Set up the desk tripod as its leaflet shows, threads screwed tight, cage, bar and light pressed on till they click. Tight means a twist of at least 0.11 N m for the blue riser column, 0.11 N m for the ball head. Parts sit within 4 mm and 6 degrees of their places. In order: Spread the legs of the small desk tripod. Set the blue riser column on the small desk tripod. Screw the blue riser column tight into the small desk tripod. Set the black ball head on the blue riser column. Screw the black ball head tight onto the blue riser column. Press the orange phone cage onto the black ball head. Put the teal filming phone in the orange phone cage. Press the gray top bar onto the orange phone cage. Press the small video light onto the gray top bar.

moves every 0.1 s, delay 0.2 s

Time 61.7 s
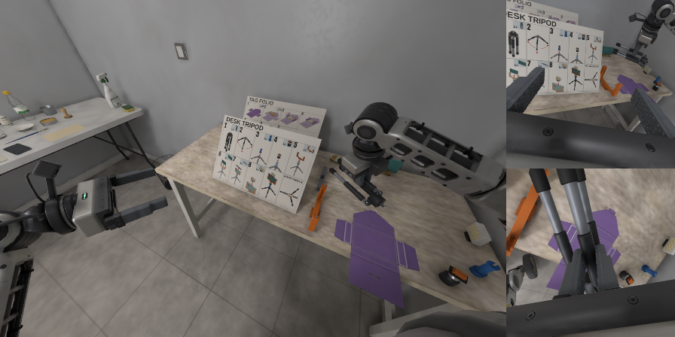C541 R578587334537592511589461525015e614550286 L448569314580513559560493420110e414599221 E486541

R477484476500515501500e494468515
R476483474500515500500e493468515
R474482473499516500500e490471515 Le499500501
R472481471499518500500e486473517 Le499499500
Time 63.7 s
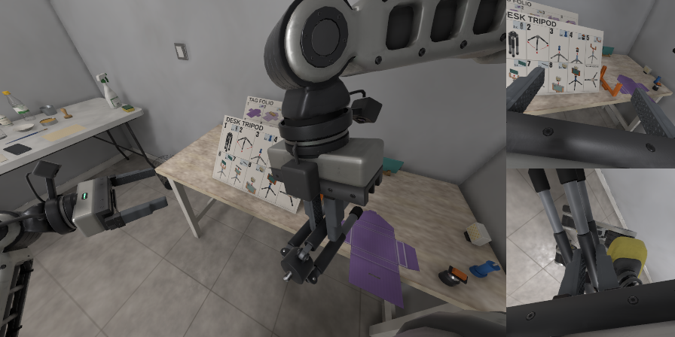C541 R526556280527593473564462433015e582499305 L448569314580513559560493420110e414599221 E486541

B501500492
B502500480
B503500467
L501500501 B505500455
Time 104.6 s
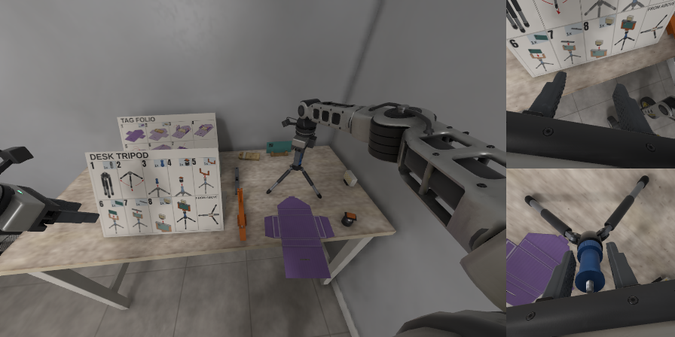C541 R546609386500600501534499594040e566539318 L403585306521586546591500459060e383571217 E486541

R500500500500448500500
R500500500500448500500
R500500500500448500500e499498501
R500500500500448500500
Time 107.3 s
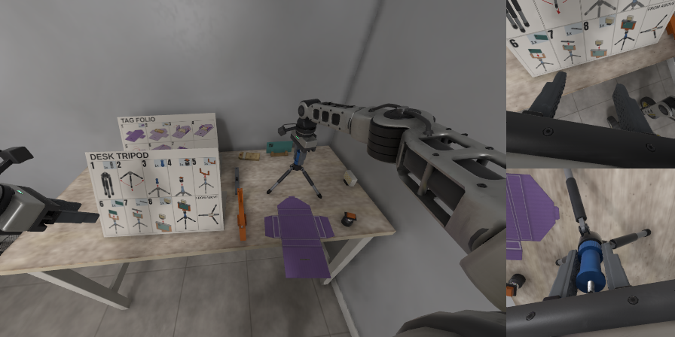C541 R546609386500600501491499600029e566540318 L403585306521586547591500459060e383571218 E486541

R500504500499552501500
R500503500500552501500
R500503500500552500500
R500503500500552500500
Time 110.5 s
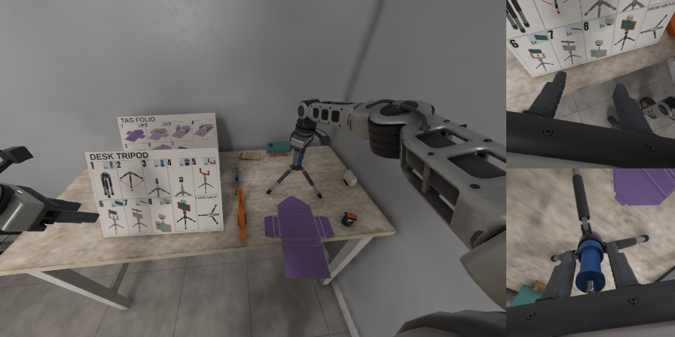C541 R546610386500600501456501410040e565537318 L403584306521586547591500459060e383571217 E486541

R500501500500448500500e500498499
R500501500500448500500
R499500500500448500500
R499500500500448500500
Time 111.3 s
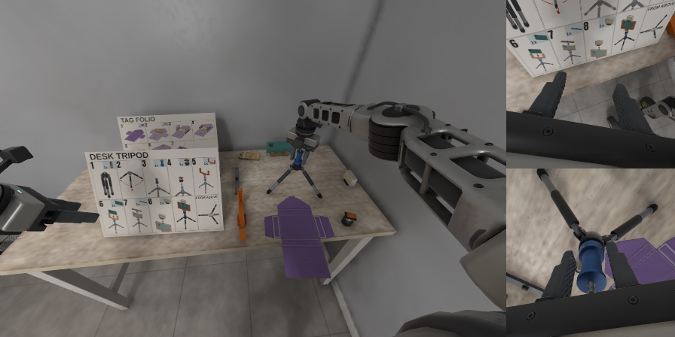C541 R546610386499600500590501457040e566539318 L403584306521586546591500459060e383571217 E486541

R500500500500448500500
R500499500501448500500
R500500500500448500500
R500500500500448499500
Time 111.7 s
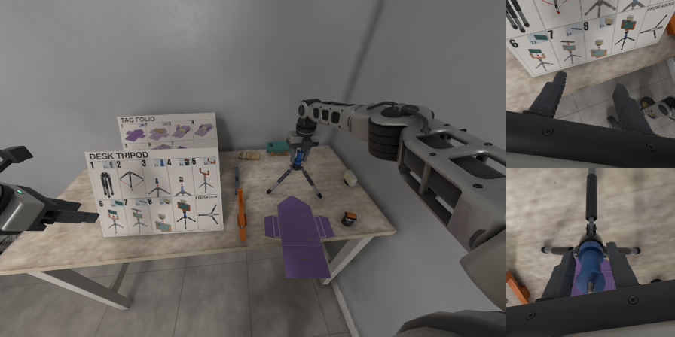C541 R546609386499600500591501542040e566538318 L403584306521586546591500459060e383571217 E486541

R499501500500448499500
R500501500500448500500e499498499
R501500500500448500500
R500499500500448500500
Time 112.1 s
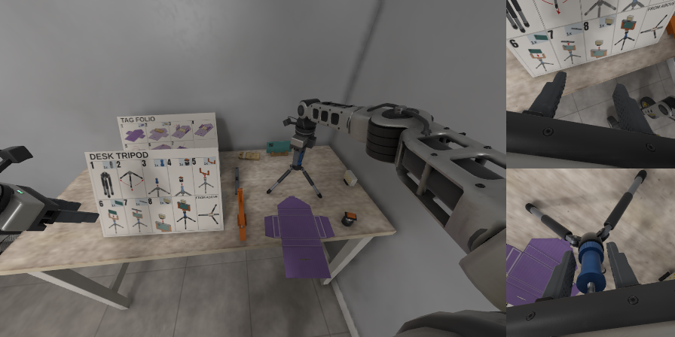C541 R546610386500600500535500594040e565539318 L403584306521586547591500459060e383572217 E486541

R500500500500448500500
R500500500500448500500
R501500500501448500500
R500500500501448500500e503498501
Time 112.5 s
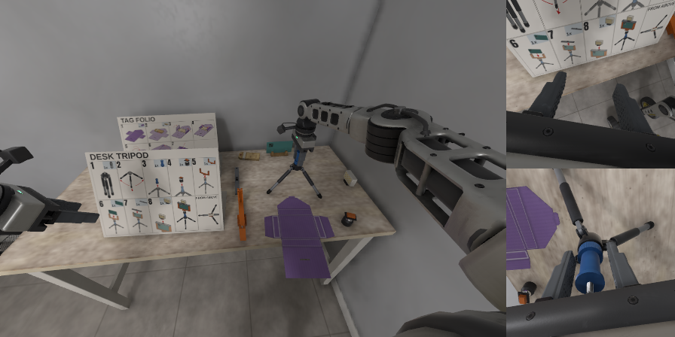C541 R546610386500600500458500591040e565540318 L403585306521586546591500459060e383571217 E486541

R500500500500448500500
R499500500500448500500
R500501500500452500500
R500500500500470500500
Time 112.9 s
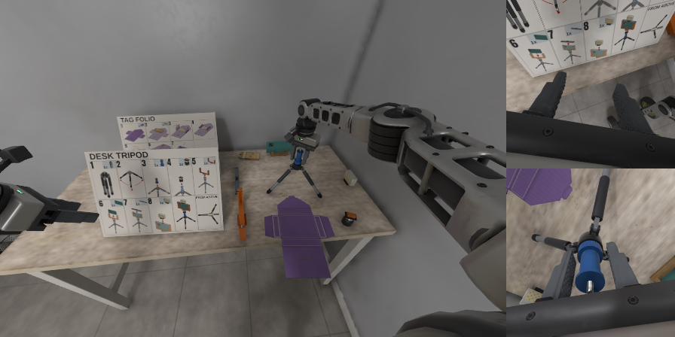C541 R546609386500600500406500535040e566539318 L403584306521586546591500459060e383571217 E486541

R500500500500489500500
hold
hold
R500500501500500500484
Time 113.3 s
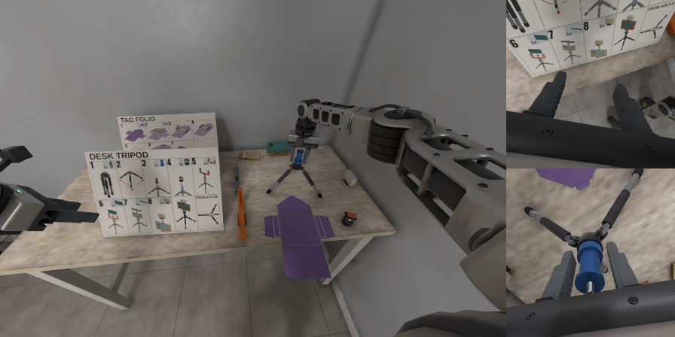C541 R546609386500600500402500518040e566540318 L403584306521586547591500459060e383571217 E486541

hold
hold
R500500500500500500495
R500500500500504500500
R500501500500522500500
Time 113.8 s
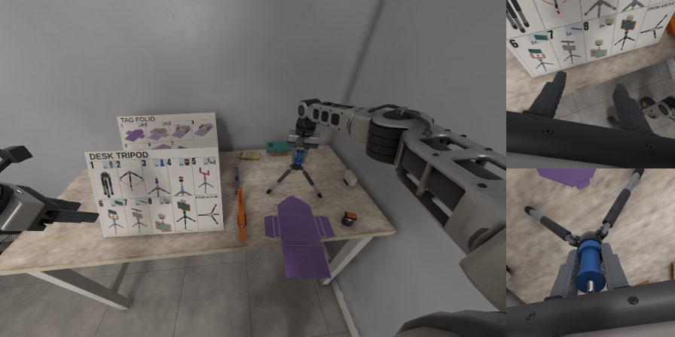C541 R546609386500600500402500517027e566540318 L403584306521586546591500459060e383571217 E486541

R500502500500541500500e499498500
R500503500500550500500
R499503500500552500500
R499504500500553500500
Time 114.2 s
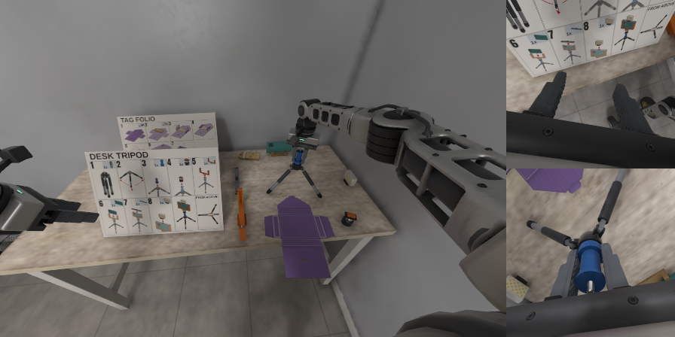C541 R546609386500600500423500564027e565539318 L403584306521586547591500459060e383571218 E486541

R499504500500553500500
R499504500500552500500e498499501
R499504500500552500500e498498501
R499504500500552500500e499499500
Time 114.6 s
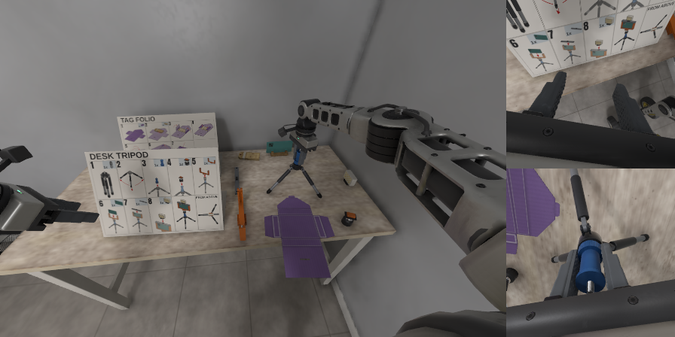C541 R546609386500600500482500598027e565539318 L403584306521586547591500459060e383571218 E486541

R499504500500552500500
R499504500500552500500
R499504500500552500500
R499504501500552500500
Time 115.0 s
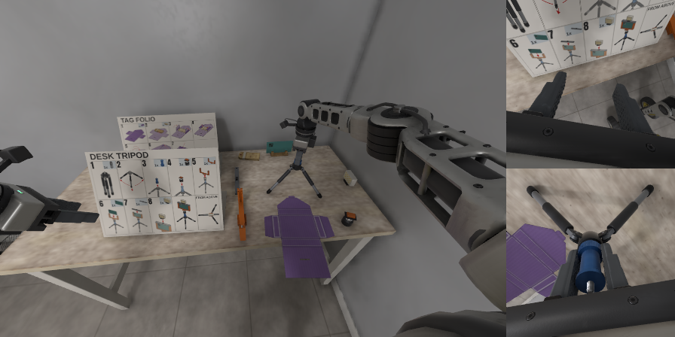C541 R546610386500600500556500583027e565539318 L403584306521586547591500459060e383571218 E486541

R499504501500552500500e497499500
R499504500500552500500
R500504500500552500500
R500504500500552500500
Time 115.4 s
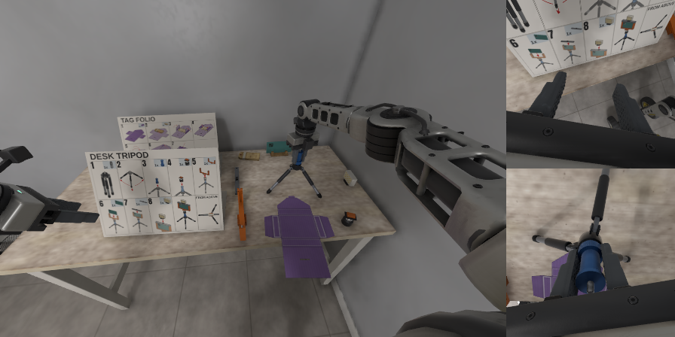C541 R546610386500600500598500519027e565538319 L403584306521586547591500459060e383571218 E486541

R500504500500552500500
R500504500500553501500e500499501
R500504500500553501500e500498501
R500504500500552500500e500500500
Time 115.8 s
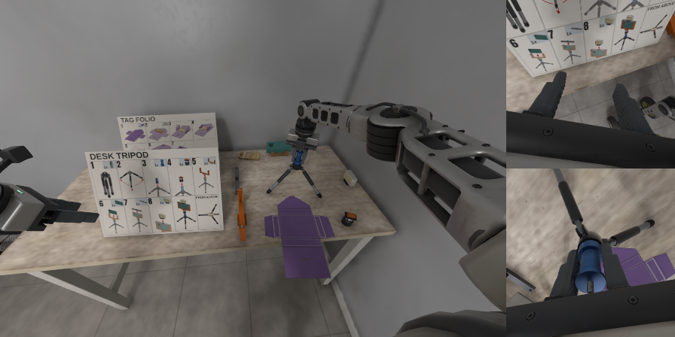C541 R546610386500600500583500444027e565538319 L403584306521586547591500459060e383571218 E486541

R500504500500552500500e500502501
R500504500500552500500
R501504500500552500500
R501504500500552500500e500500500
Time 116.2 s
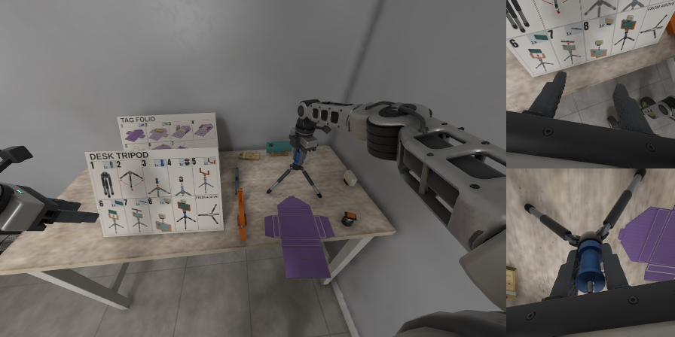C541 R546609386500600500518500402027e564538319 L403584306521586547591500459060e383571218 E486541

R501504500500553500500e499498500
R500504500500553500500e499499500
R500504499500549500500e500499501
R500504499500530500500
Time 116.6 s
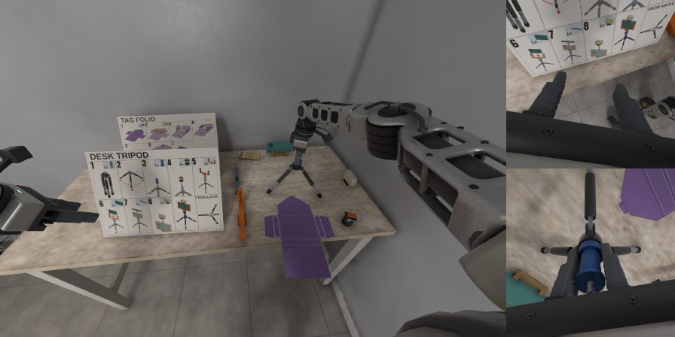C541 R546610386500600501435500424027e564537319 L403584306521586547591500459060e383571218 E486541

hold
hold
R500504499500500500500
hold
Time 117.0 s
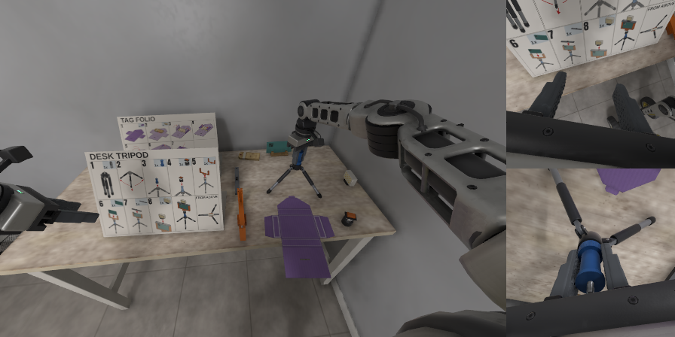C541 R546610386500600501417500444027e564537319 L403584306521586547591500459060e383571218 E486541

hold
R500503499499500500513
hold
R500500500
R500498500501496500500
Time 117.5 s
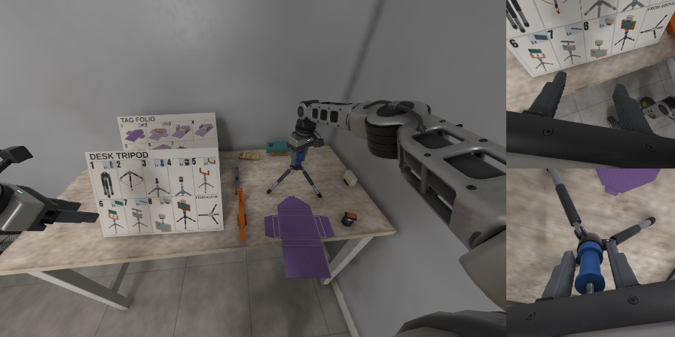C541 R546610386500600500417500444040e564537318 L403584306521586546591500459060e383571217 E486541

R501498501501478500500
R501498501500458500500
R500499500500450500500
R500500500500448500500
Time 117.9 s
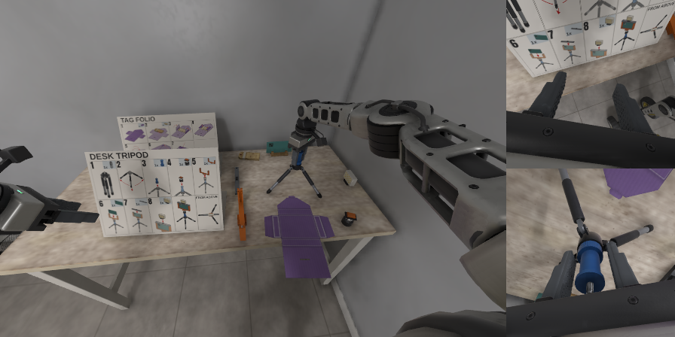C541 R546610386500600500439500421040e565537318 L403584306521586546591500459060e383571217 E486541

R500500500500448500500
R500500500500448500500e498500501
R500501500500448500500
R500500500500448500500
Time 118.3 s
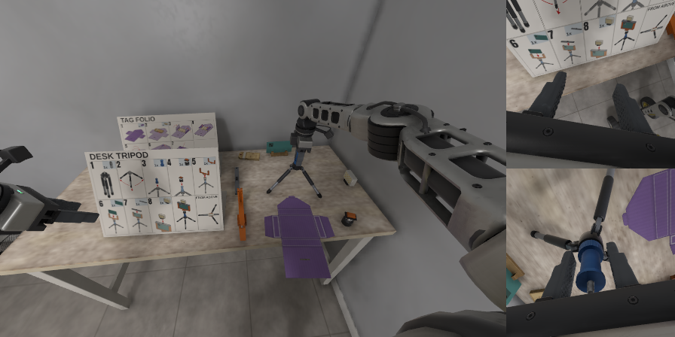C541 R546610386499600500523501403040e565538318 L403585306521586547591500459060e383572217 E486541

R500501500500448500500
R500500500500448500500
R500500500500448500500e499499500
R500500500500448500500
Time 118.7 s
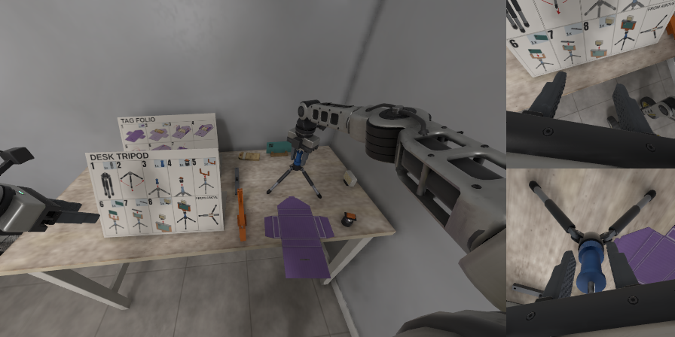C541 R546610386499600500585501447040e565539318 L403585306521586547591500459060e384572217 E486541

R500500500500448500500
R500500500500448500500
R501500500500448500500
R500500500500448500500e499499500
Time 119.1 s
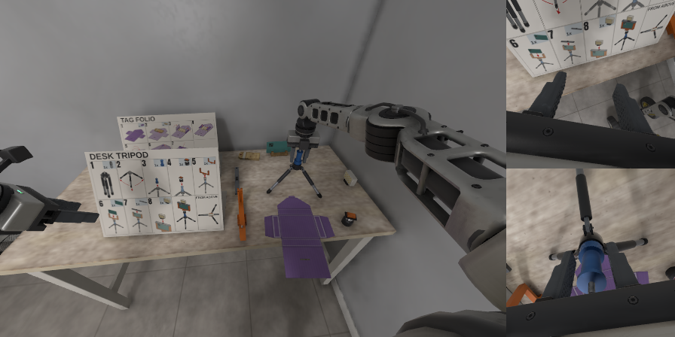C541 R546610386499600500597501523040e564539318 L403584306521586546591500459060e383571217 E486541

R500500500500448500500
R500500500500448500500
R500500500500448500500
R500500500501448500500
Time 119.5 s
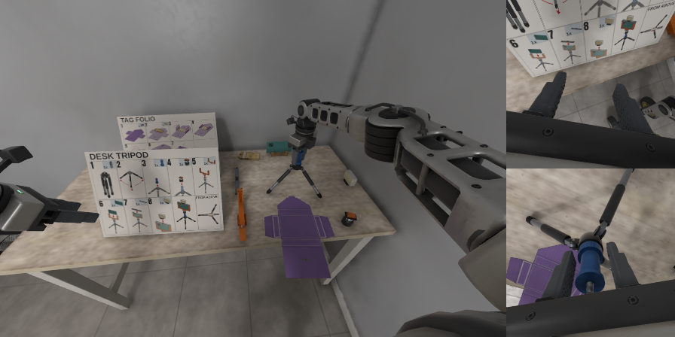C541 R546610386500600500561501579040e564539318 L403584306521586546591500459060e383571217 E486541

R500500500501448500500e503497500
R500500500500448500500
R499500500500448500500
R500501500500448500500
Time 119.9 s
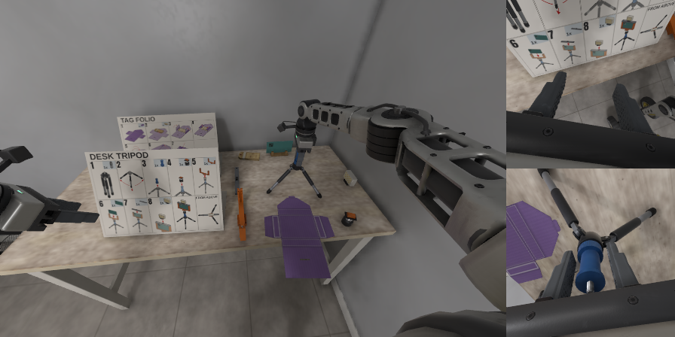C541 R546610386500600500487500599040e565539318 L403584306521586547591500459060e383571217 E486541

R501500500500448500500
R500500500500448500500
R500500501501448500500e501498501
R500500500501452500500
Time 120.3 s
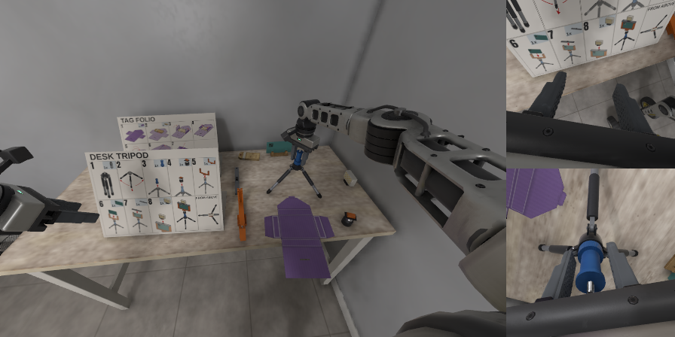C541 R546610386500600500415500553040e565541318 L403585306521586546591500459060e383571217 E486541

R500499500500470500500
R500500500500489500500
hold
hold
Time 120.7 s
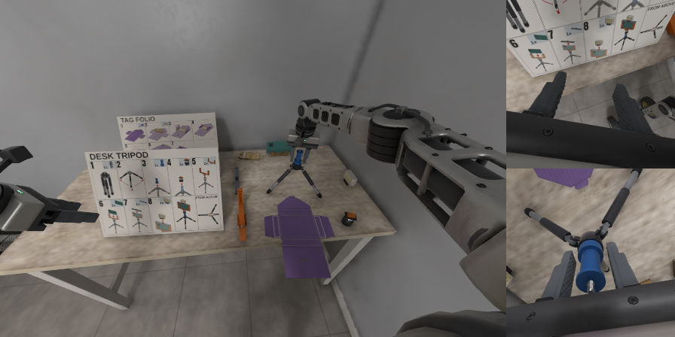C541 R546610386500600501402500518040e566540318 L403584306521586546591500459060e383571217 E486541

R500500500500500500484
hold
hold
hold
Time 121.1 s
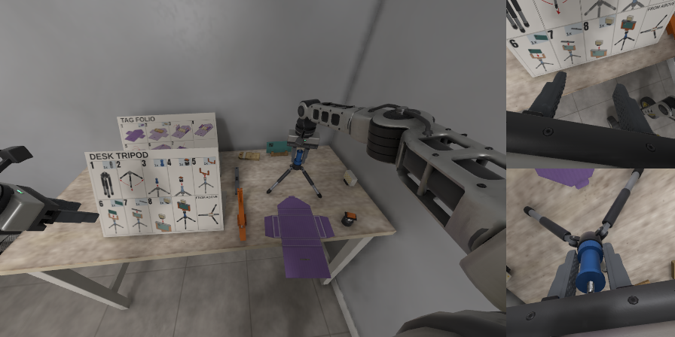C541 R546610386500600501402500518027e566540318 L403584306521586547591500459060e383571217 E486541

R500500500500504500500
R500501500500522500495
R500502500500542500500
R500503500500550500500
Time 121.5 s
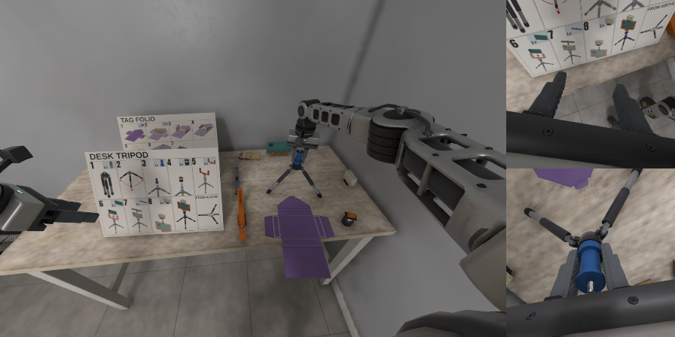C541 R546610386500600501405500532027e566540318 L403584306521586547591500459060e383571217 E486541

R500503500500552501500e498499502
R500504500500552501500
R499504500500552501500
R499504500500552501500
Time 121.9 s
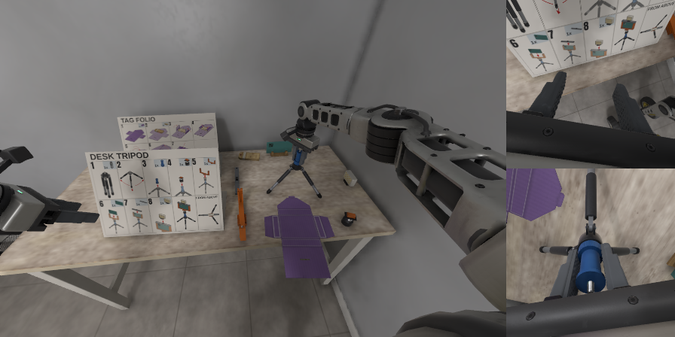C541 R546610386500600501463499593027e565540318 L403585306521586547591500459060e384572217 E486541

R499504500500552501500
R499504501500552501500e499500500
R500504501500552501500e498497501
R500504501500552501500e500500500
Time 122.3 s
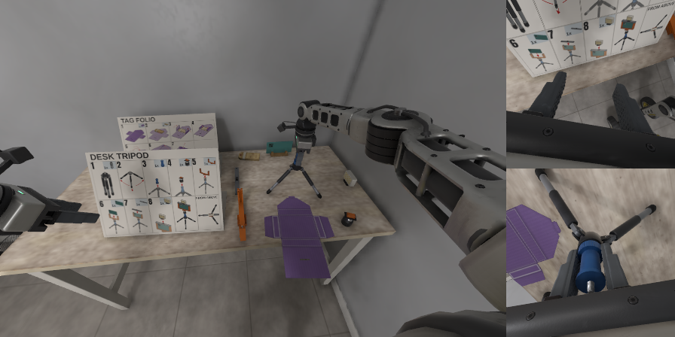C541 R546610386500600501530499595027e565540318 L403584306521586547591500459060e383572218 E486541

R499504501500552501500e500501500
R500504501500552501500
R500504501500552501500
R500504501501553501500
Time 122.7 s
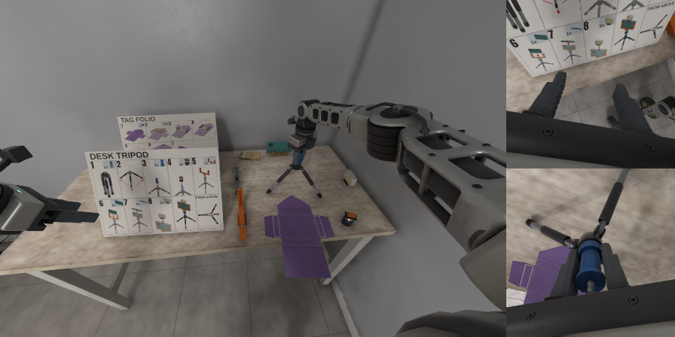C541 R546610386500600501589500546027e565539319 L403584306521586547591500459060e383571218 E486541

R500504501501553501500
R500504501500552501500e498500501
R500504501500552501500e497497501
R500504501500552500500e498499499
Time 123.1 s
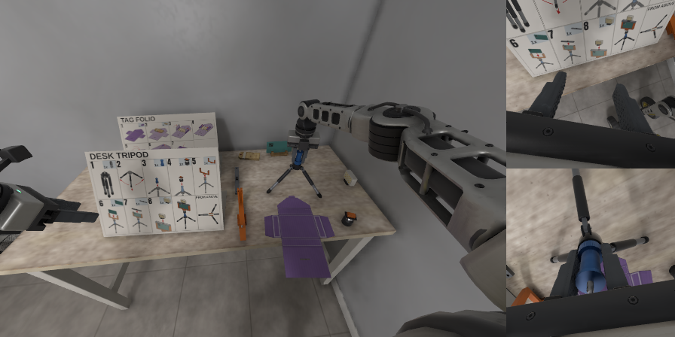C541 R546610386500600501595500469027e565538319 L403584306521586547591500459060e383571218 E486541

R500504501500552501500e499500500
R500504501500552501500e500502499
R501504501500552500500e499502499
R501504501500552500500
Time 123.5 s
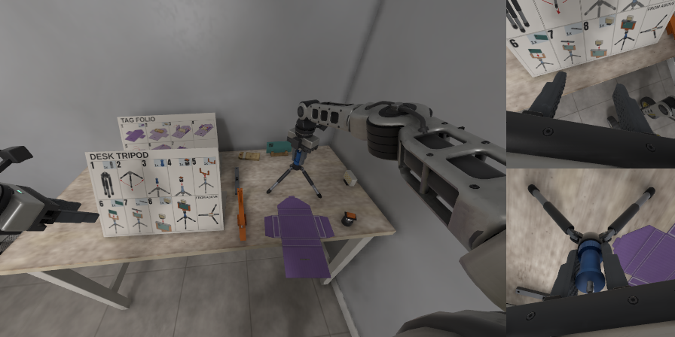C541 R546610386500600501537501407027e565538319 L403584306521586547591500459060e383571218 E486541

R501504501500553501500
R501504501501553500500
R501504500500552500500
R501504500500552501500e500497500
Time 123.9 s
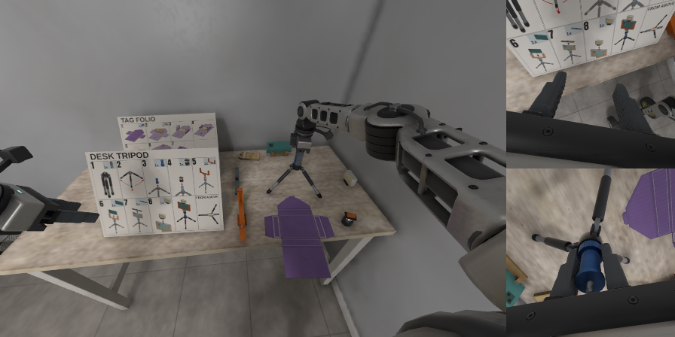C541 R546610386500600501469501405027e564538319 L403584306521586547591500459060e383571218 E486541

R500504500500549500500
R500504500500531500500
hold
hold
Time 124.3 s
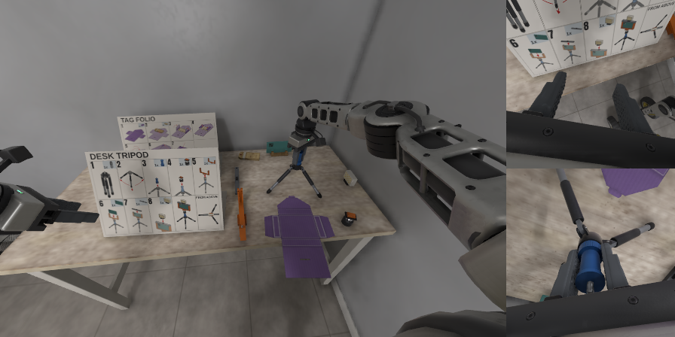C541 R546610386500600501417500444027e564537319 L403584306521586547591500459060e383571218 E486541

hold
R500503500500500500513
R500502500
hold
R501499500500496500500
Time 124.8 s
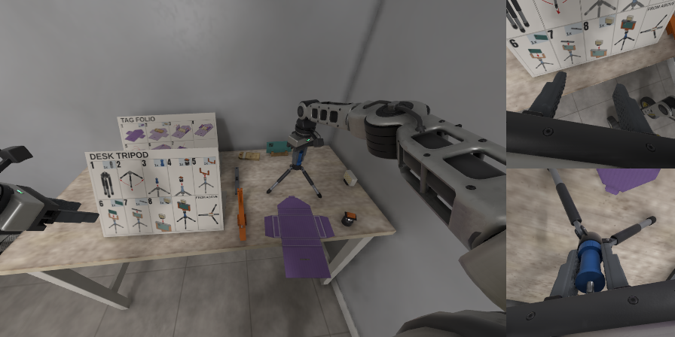C541 R546610386500600500417500445040e564537319 L403584306521586547591500459060e383571218 E486541

R500498500500478500500
R500498500500458500500
R500499500500449500500
R500500500500448500500
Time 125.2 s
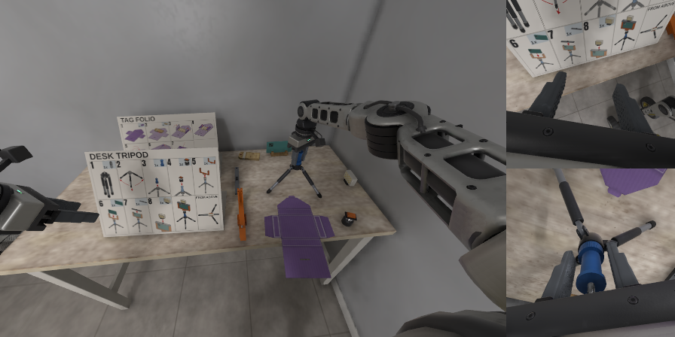C541 R546610386500600501432500427040e564537318 L403584306521586547591500459060e383571217 E486541

R501501500500448500500e501500499
R501501500500448499500
R500499501501448499500
R499500500500448500500
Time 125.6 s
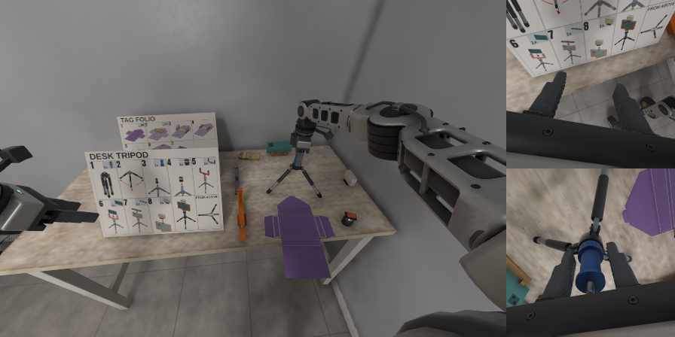C541 R546610386500600501503501400040e565538318 L403584306521586546591500459060e383571217 E486541

R500500500500448500500
R500500500500448500500e500498500
R500500500500448500500
R499500500500448499500
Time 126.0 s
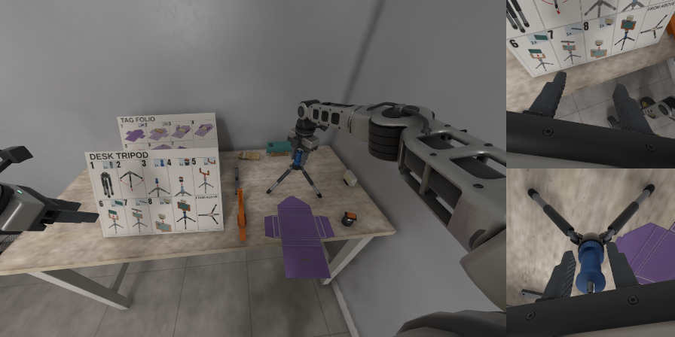C541 R546610386500600501579501439040e566538318 L403584306521586546591500459060e383571217 E486541

R500501499500448499500
R500500500500448500500
R500500500500448500500
R500500500500448499500e498500501
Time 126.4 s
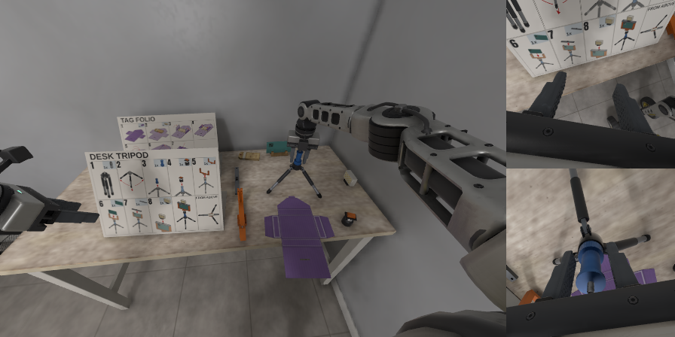C541 R546610386500600501600500503040e566539318 L403584306521586546591500459060e383571217 E486541

R500500500500448499500
R500500500500448500500
R500500500500448500500
R500500500500448500500e499499500
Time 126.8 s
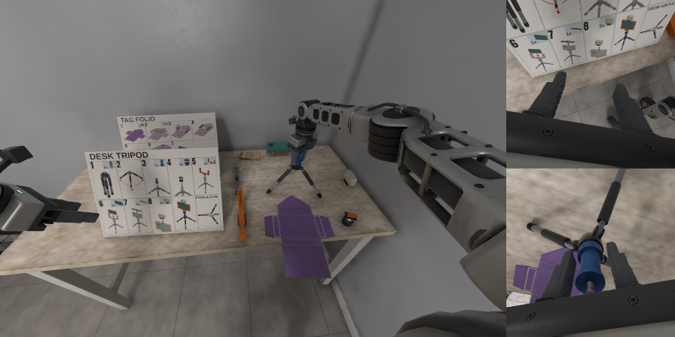C541 R546610386500600501568500573040e566539318 L403584306521586546591500459060e383571217 E486541

R500500500500448499500
R500500500500448499500
R500500500500448500500
R500500500500452500500
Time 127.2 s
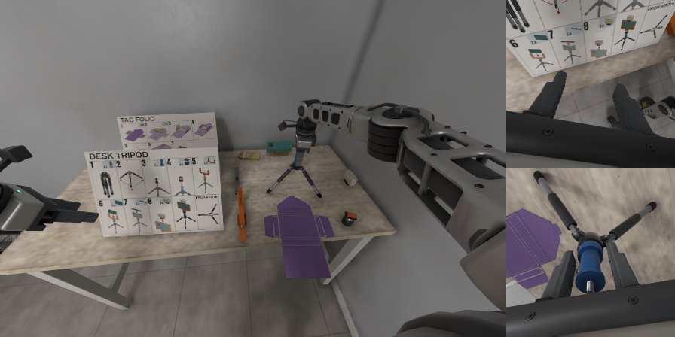C541 R546610386500600500497500600040e565539318 L403584306521586546591500459060e383571218 E486541

R500500500500470500500
hold
hold
hold
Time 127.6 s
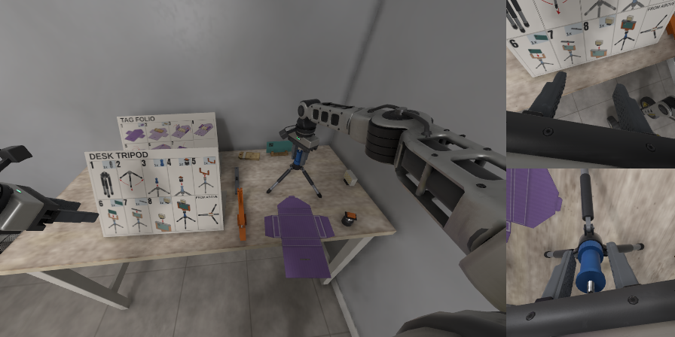C541 R546610386500600500444500583040e565540318 L403584306521586546591500459060e383571218 E486541

R500500500500500500484
hold
hold
hold
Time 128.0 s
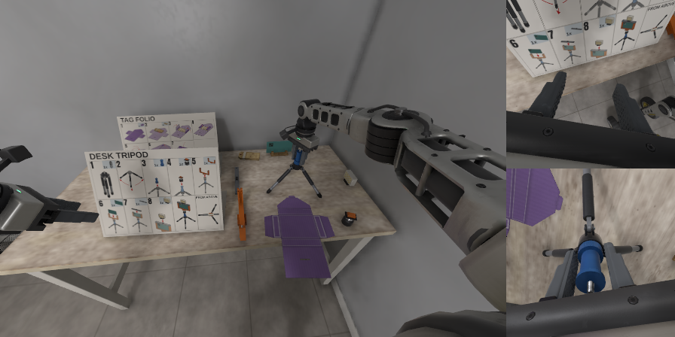C541 R546610386500600500444500583027e565540318 L403584306521586546591500459060e383571218 E486541

R500501500500512500500e499497500
R500501500500532500495
R500502500500546500500
R500503500500551500500
